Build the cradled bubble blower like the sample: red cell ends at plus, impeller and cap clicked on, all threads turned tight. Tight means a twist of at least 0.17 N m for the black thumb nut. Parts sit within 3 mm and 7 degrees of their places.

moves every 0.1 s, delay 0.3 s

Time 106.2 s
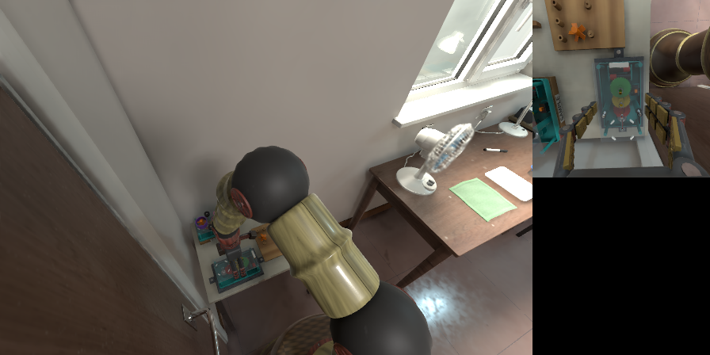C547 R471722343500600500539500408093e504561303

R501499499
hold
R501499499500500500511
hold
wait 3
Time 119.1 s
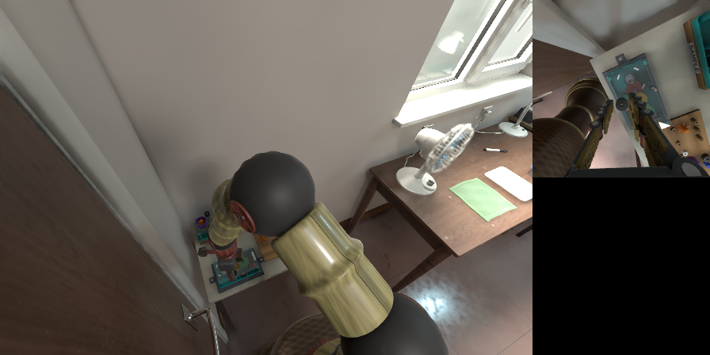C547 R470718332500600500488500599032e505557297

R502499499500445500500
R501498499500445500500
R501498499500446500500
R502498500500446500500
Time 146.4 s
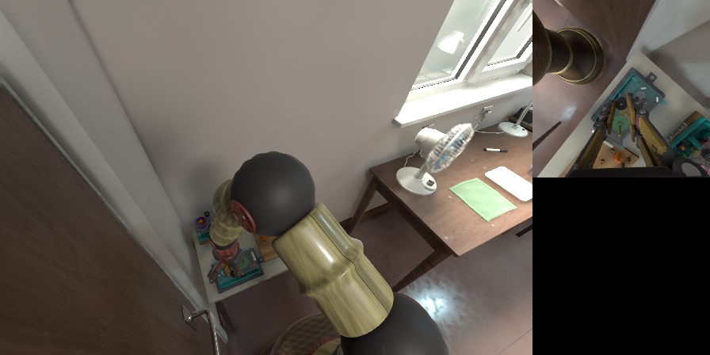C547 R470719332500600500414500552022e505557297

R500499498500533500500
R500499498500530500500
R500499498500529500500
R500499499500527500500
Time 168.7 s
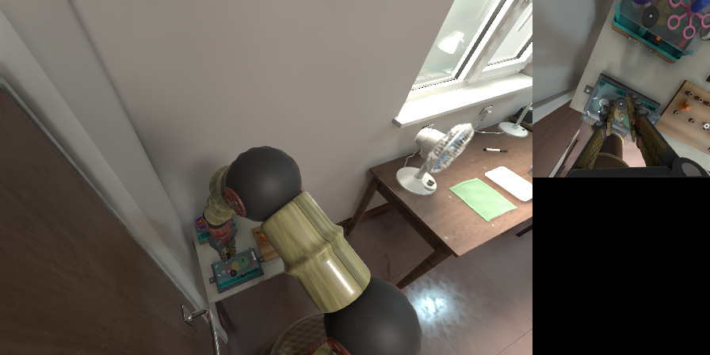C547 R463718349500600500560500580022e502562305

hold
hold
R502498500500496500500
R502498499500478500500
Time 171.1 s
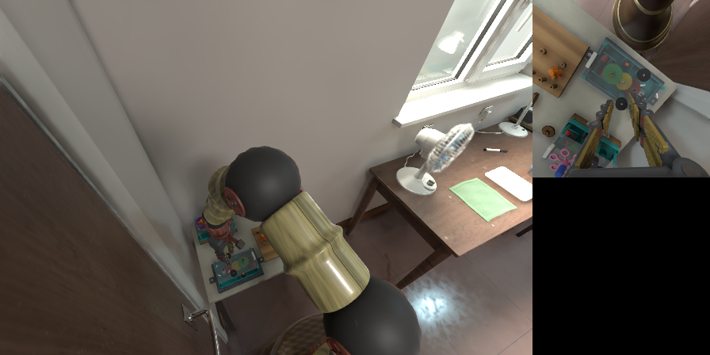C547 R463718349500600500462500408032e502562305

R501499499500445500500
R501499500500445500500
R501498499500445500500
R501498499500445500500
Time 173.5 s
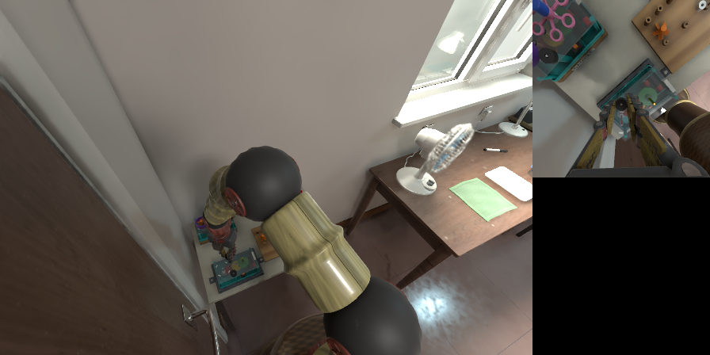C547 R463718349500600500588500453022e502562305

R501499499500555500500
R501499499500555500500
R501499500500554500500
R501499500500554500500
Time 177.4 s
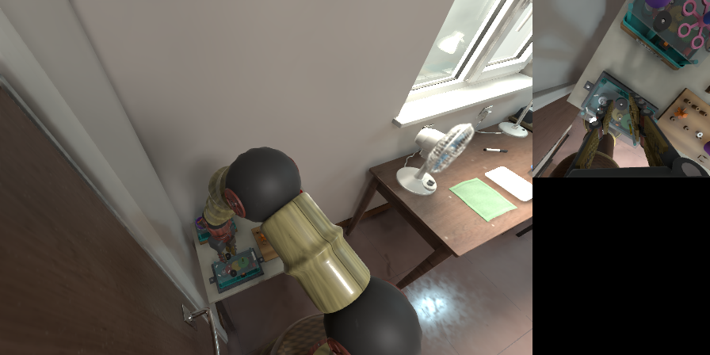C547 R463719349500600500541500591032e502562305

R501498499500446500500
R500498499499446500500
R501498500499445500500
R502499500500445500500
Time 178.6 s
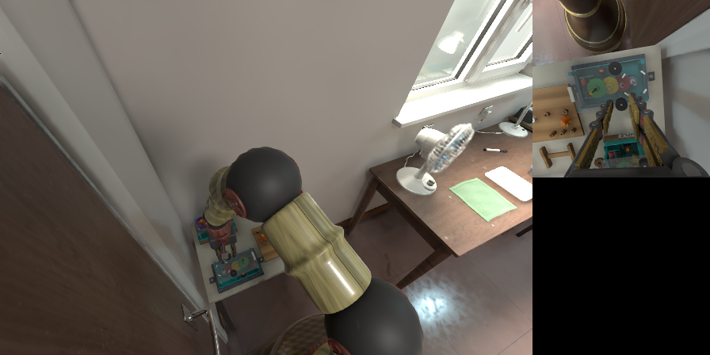C547 R463718349500600500411500454032e502562305

R501498499500445500500
R501498499500446501500
R501499500500446501500
R501498500500445500500
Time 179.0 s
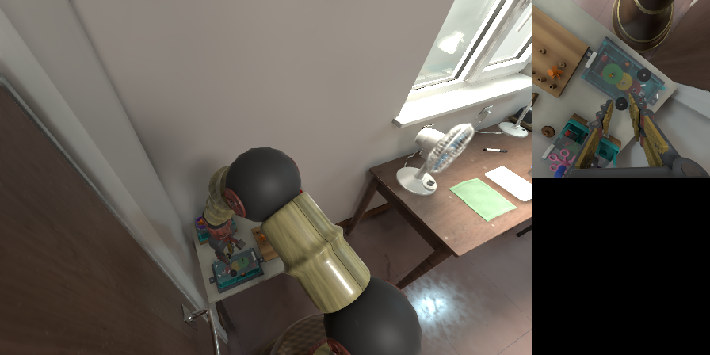C547 R463718349500600500462500408032e502562305

R501498499500445500500
R501498499500445500500
R501499499500445500500
R501498499500446500500
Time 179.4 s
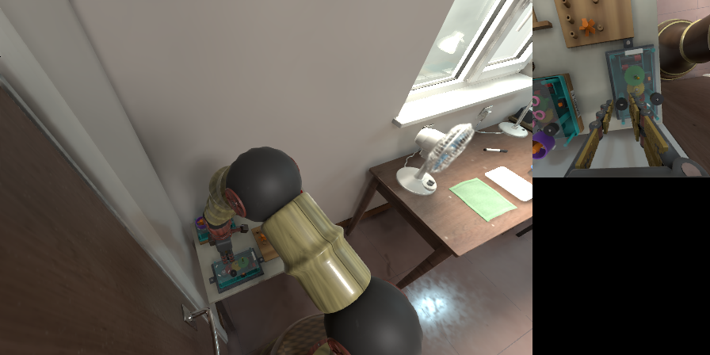C547 R463718349500600500539500408032e502562305

R501498499500446500500
R501498499500445500500
R501498499499457500481
R501498499499478500500
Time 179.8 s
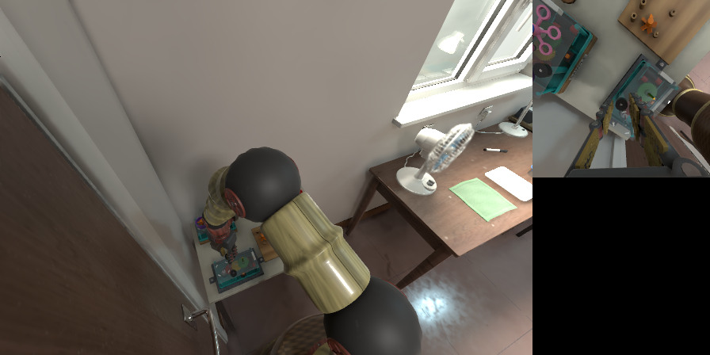C547 R463718349500600500593500463032e502562305

hold
hold
hold
hold
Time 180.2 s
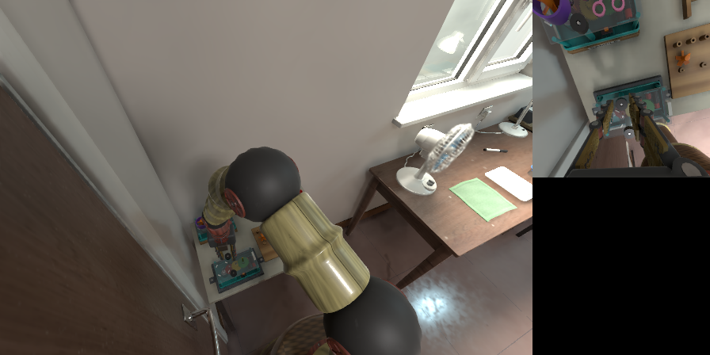C547 R463718349500600500598500521032e502562305

hold
hold
hold
hold
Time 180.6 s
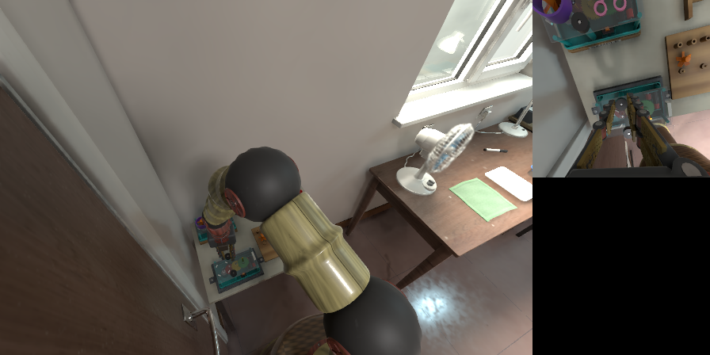C547 R463718349500600500598500521023e502562305

hold
hold
R501499499501512501500
R501499499501533500500
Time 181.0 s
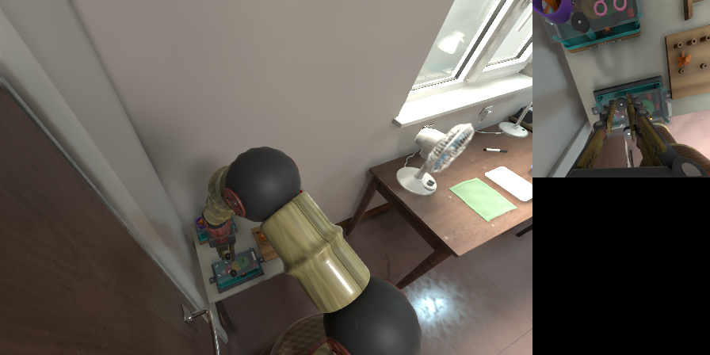C547 R463718349500600499598500521022e502562305

R501499499500549500500
R501499499500554500500
R501499499500554500500
R501499499500555500500
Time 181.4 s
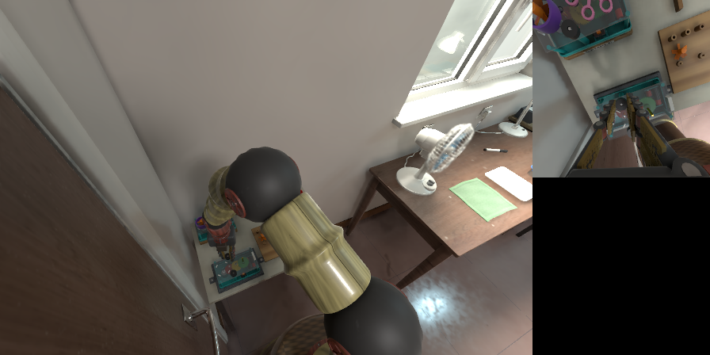C547 R463718349500600500600500500022e502562305

R501499499501555500500
R501499499501555500500
R501499499500555500500
R501499499500555500500
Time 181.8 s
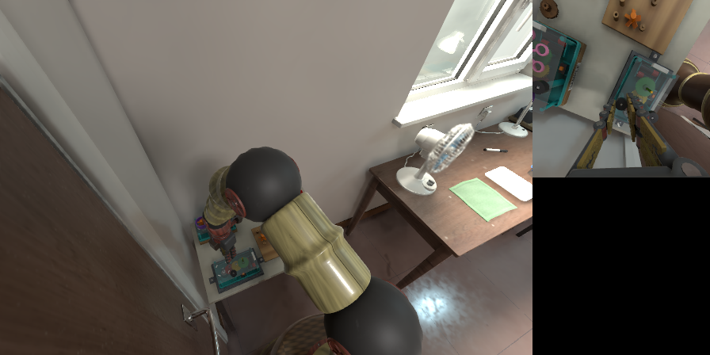C547 R463718349500600500571500429022e502562305

R501499499500555500500
R501499499500554500500
R501499499501554500500
R501499499501555500500
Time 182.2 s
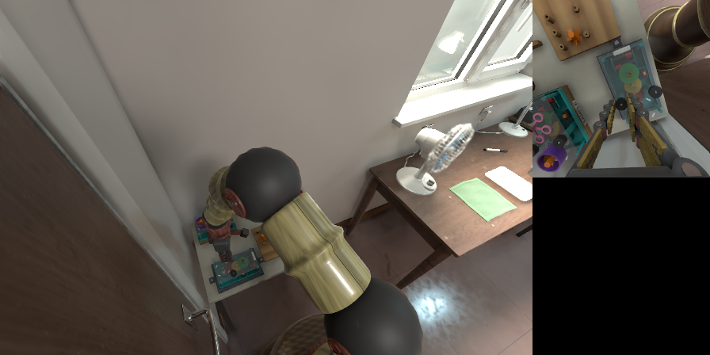C547 R463718349500600500499500400022e502562305

R501499499501555500500
R501499499501555500500
R501499499501555500500
R501499499500555500500
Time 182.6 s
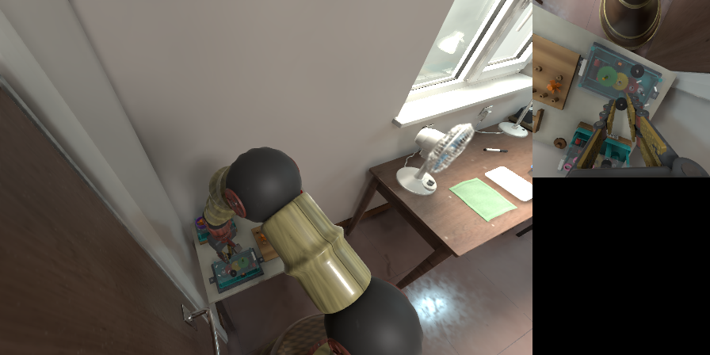C547 R463718349500600500428500430022e502562305

R501499500500555499500
R501499500500555499500
R501499499501555500500
R501499499501554500500
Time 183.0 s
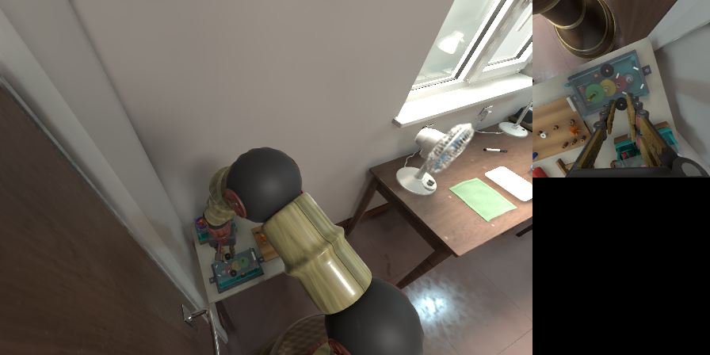C547 R463718349500600500401500513022e502562305

R501499499500554499500
R501499499500555500500
R501499499500555500500
R501499499500555500500
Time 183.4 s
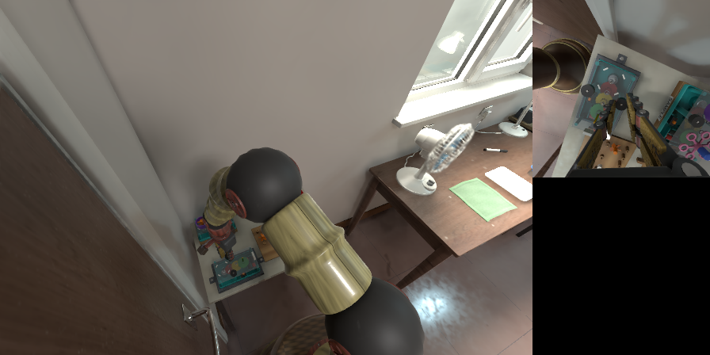C547 R463719349500600500439500579022e502562305

R501499499500555500500
R501499499500555500500
R501499499500543500500
R501499499500522500500
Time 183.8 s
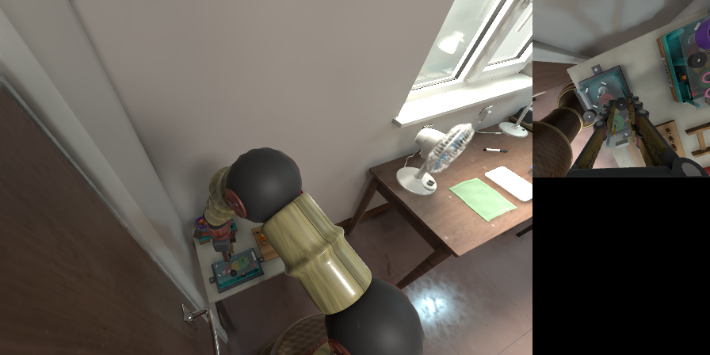C547 R463719349500600500514500599022e502562305

hold
hold
R501499499500500500510
hold
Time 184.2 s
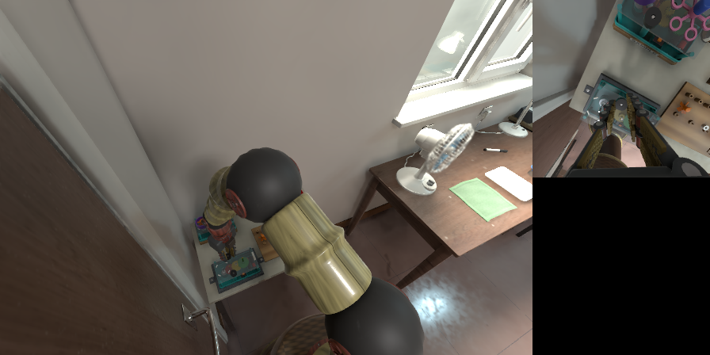C547 R463719349500600500559500581022e502562305

hold
hold
hold
hold
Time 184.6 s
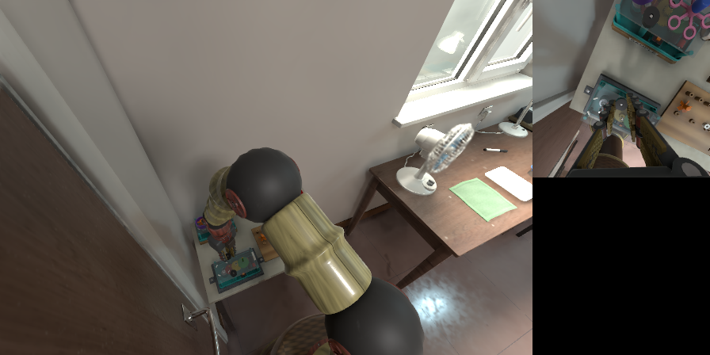C547 R463719349500600500559500580023e502562305

R501498500500496500500
R501498500500478500500
R501498499500458500500
R501498499500448500500
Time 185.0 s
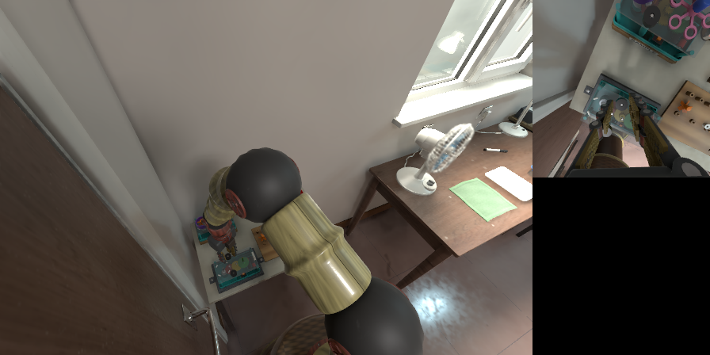C547 R463719349500600500559500581032e502562305

R501498499500445500500
R501498499500445500500
R502498499500445500500
R502498500499445500500
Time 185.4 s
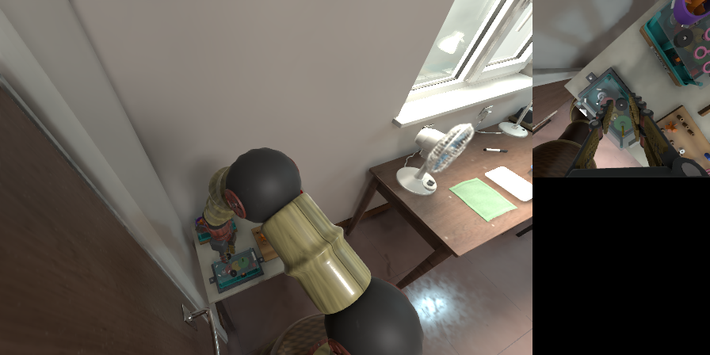C547 R463719349500600500513500599032e502562305

R501498500499446500500
R501498500500446501500
R501498499500445501500
R502498499500445500500
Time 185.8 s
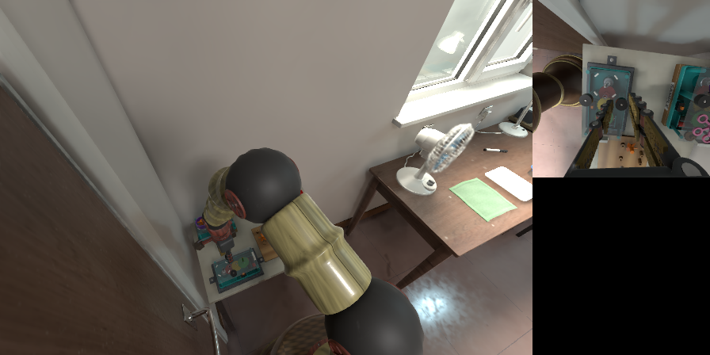C547 R463719349501600500431501572032e502562305

R501499499500445500500
R501499499500445500500
R501499499499446500500
R501498500499446500500
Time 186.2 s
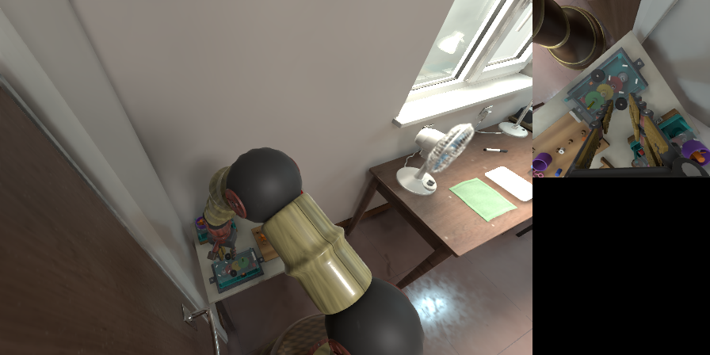C547 R463718349500600500400500501032e502562305

R501498500500445500500
R501498499500445500500
R501498499500445500500
R501498499500445501500
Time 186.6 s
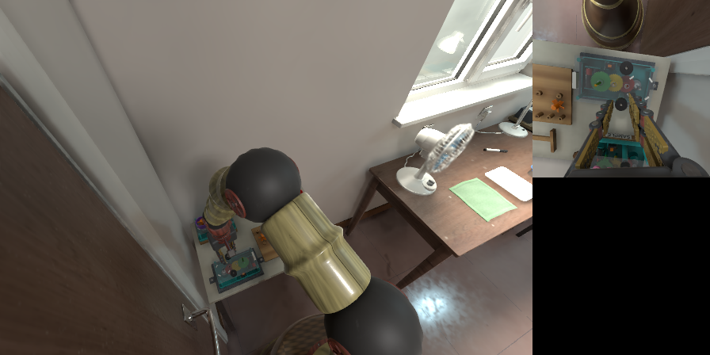C547 R463719349500600500422500437032e502562305

R501498500500445501500
R501498499500446500500
R500498499500446500500
R500499499500445500500
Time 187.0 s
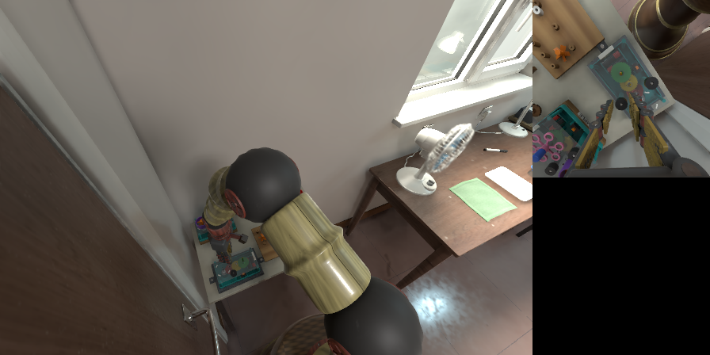C547 R463719349500600500491500400032e502562305

R501499499500445500500
R502498499500445500500
R501498499500445500500
R501498499499446500500
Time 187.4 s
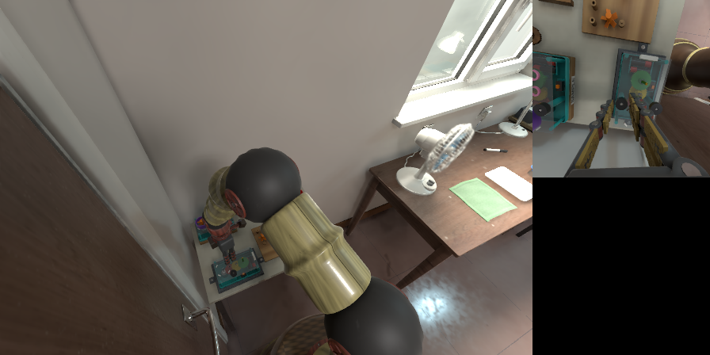C547 R463719349500600500564500423032e502562305

R501498499499449500481
R501498500500467501500
hold
hold
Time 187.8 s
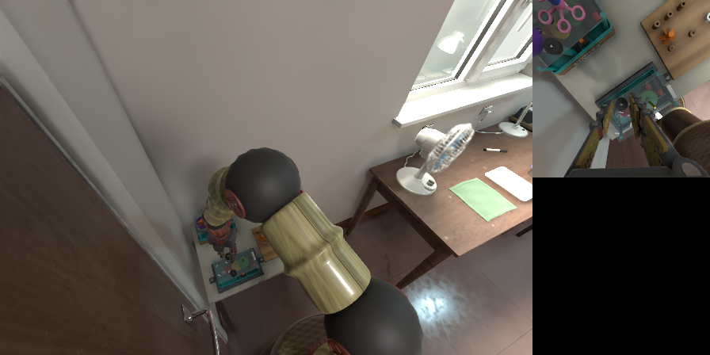C547 R463719349500600500600500502032e502562305

R501498499500500500500
hold
hold
hold
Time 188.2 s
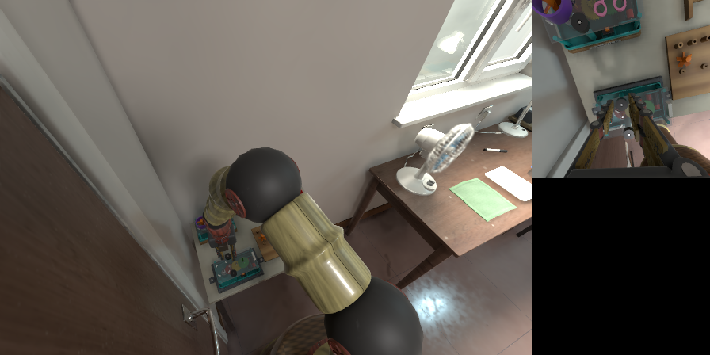C547 R463719349500600500598500521025e502562305

hold
hold
R501499499500504500500
R501499499500522500500
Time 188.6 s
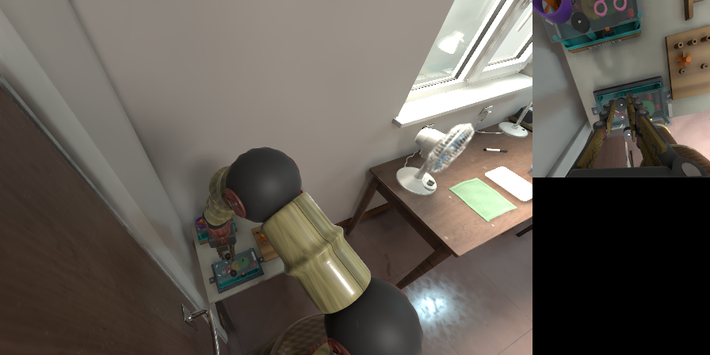C547 R463719349500600500598500521022e502562305

R501499499500542500500
R501499499500552500500
R501499499500554500500
R501499499500554500500
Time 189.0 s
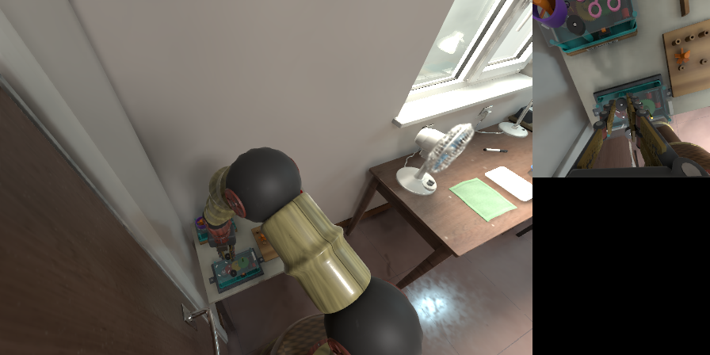C547 R463719349500600500600500509022e502562305

R501499499501554499500
R501499499500555499500
R501499499500555500500
R501499499500554500500
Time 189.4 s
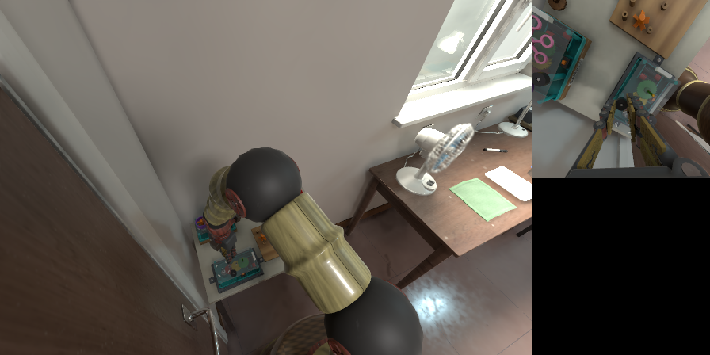C547 R463719349499600500578500437022e502562305

R501499499500554500500
R501499499500555500500
R501499499501555500500
R501499499501554500500
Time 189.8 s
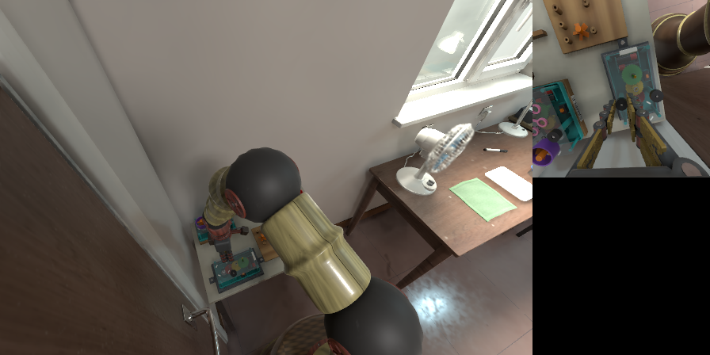C547 R463719349500600500501500400022e502562305

R501499499501554500500
R501499499501554500500
R501499499501554500500
R501499499501555500500
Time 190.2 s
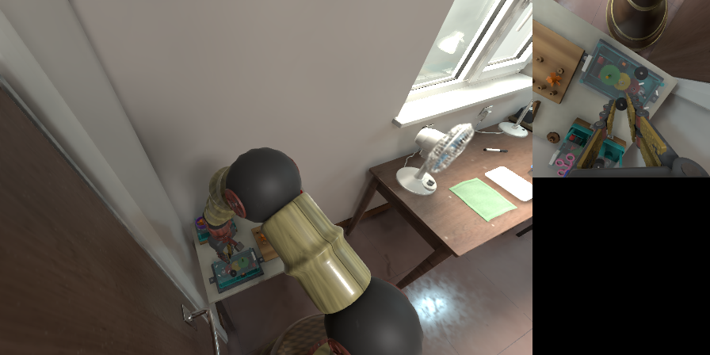C547 R463719349500600500437500423022e502562305

R500499499500555499500
R500499500500554499500
R501499500500554500500
R501499499501555500500
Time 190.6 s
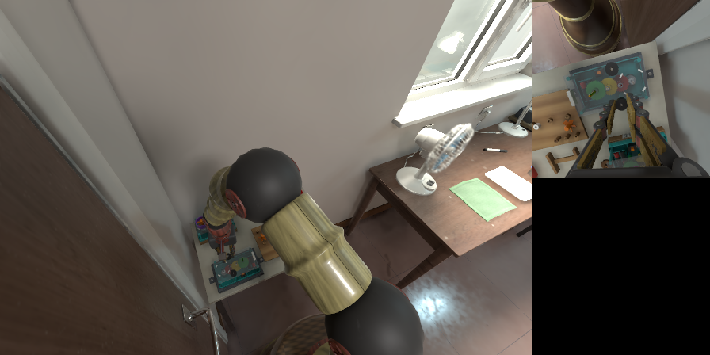C547 R463719349500600500400500500022e502562305

R501499499501553499500
R501499499500546500500
R501499499500538500500
R501499499500533500500
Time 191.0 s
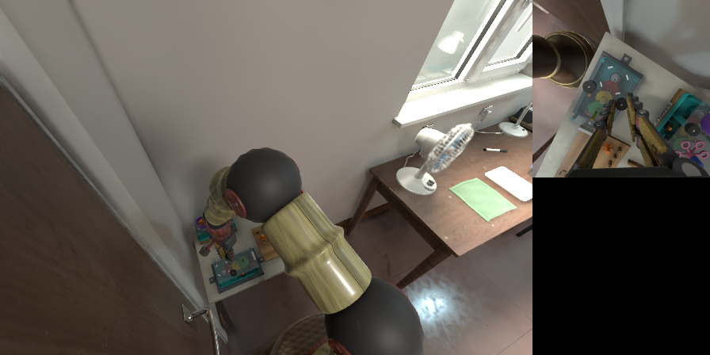C547 R463719349500600500423500564022e502563305

R501499499500531500500
R501499499500529500500
R501499499500527500500
R502499499500523500500
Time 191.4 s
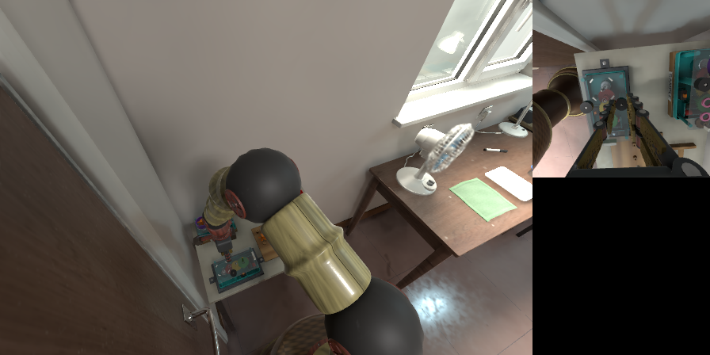C547 R463719349500600500471500596022e502563305

R502499499500520500500
R502499498500516500500
R502499498500512500500
R502499498500507500500
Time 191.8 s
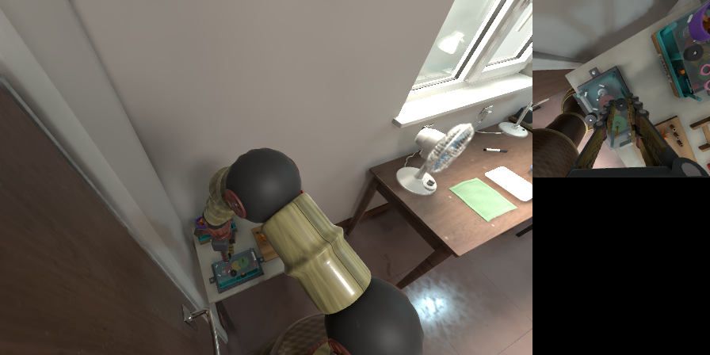C547 R463719349500600500507500600022e502563305

R502499498500504500500
hold
hold
R502499498500502499510
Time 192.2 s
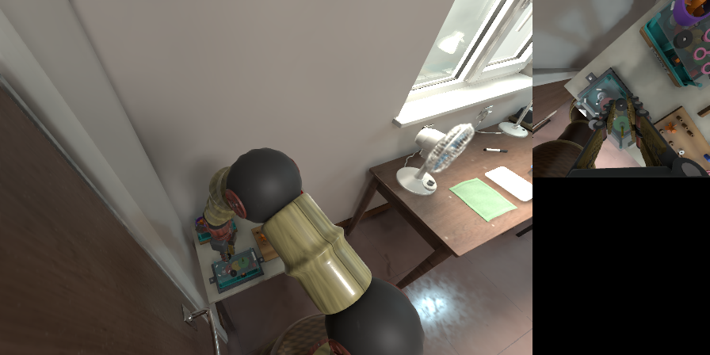C547 R463719349500600500523500597022e502562304

R502499498500501499509
hold
R502499498500501500500
hold
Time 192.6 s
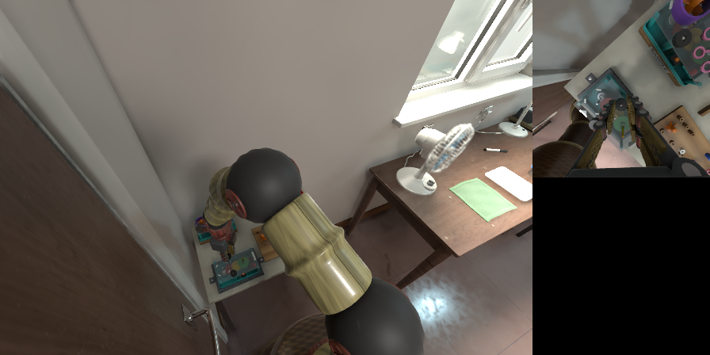C547 R463719349500600500524500597022e502562304

hold
hold
hold
R503487502
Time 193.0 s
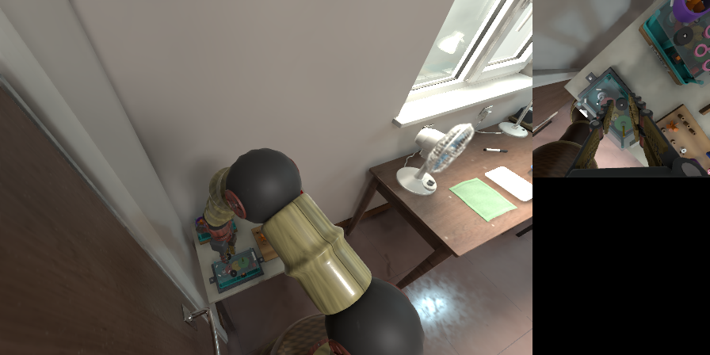C547 R463719349500600500525500597031e502563305

R508476506500500500493
R519475515500502500500
R530484524500504500500
R538497531500507500500
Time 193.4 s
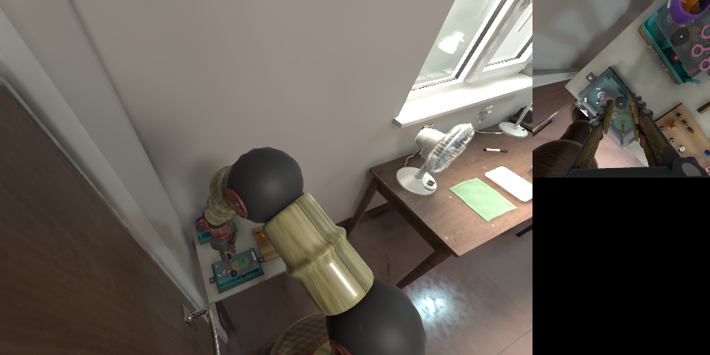C547 R464716349500600500525500597031e503562304

R541507534500508500500
R541515534500508499500
R540518533501508499500
R538520531501508499500
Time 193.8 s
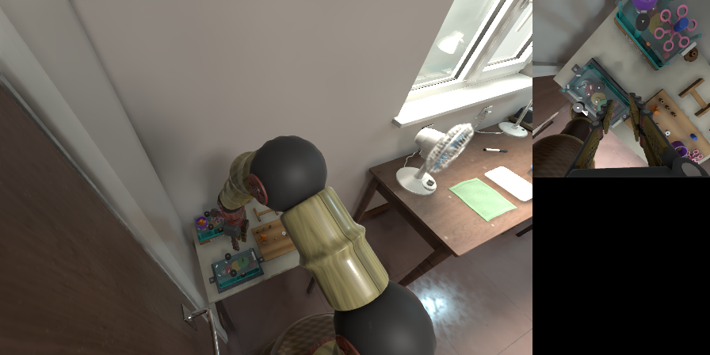C547 R476712360499600499532501595031e510558307

R535521527501507500500
R525520519501504500500
R514516510
R505508503
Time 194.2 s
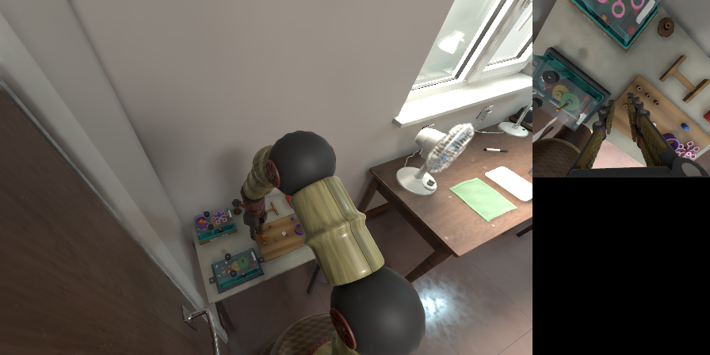C547 R492720374500600499543501590024e517564317

hold
hold
hold
R502506498
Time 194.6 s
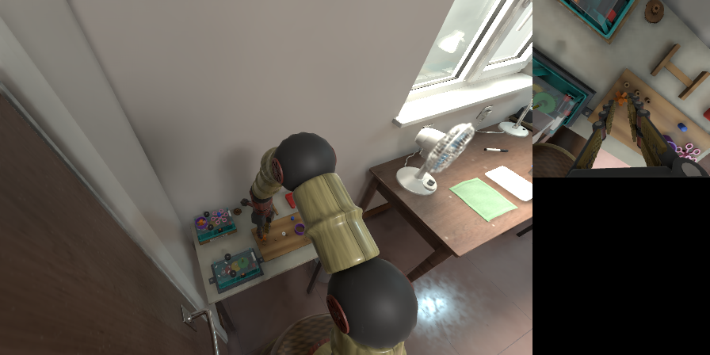C548 R497726378500600499545501589024e519570323

R502513497
R501514497
R501509499
R501504499
